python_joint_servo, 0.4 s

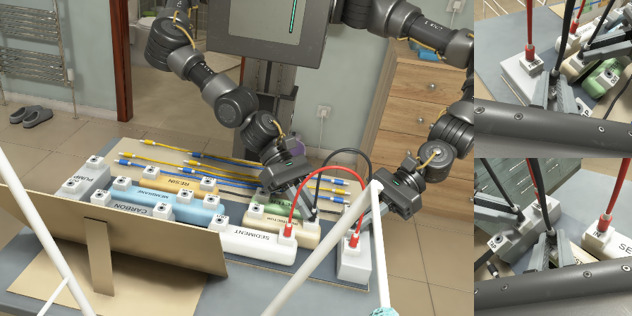R joints 79 -8 -110 64 -10 -20 -80, 644 229 95, 53 68 -50, 79 -61 0, 14. L joints 80 61 -112 91 -2 14 -104, 634 330 94, 58 -64 -50, -74 -67 0, 14. Torso joints 782. Base. Camera 1370 210 648, -83 -17 -53, -25 96 9
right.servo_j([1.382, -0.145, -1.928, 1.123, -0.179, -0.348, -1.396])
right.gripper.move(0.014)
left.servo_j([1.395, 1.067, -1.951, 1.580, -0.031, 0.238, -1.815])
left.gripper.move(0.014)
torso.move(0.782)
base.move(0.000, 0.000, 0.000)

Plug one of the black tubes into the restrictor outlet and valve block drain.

right.servo_j([1.384, -0.144, -1.926, 1.129, -0.181, -0.352, -1.394])
right.gripper.move(0.029)
left.servo_j([1.400, 1.070, -1.950, 1.586, -0.036, 0.236, -1.814])
left.gripper.move(0.024)
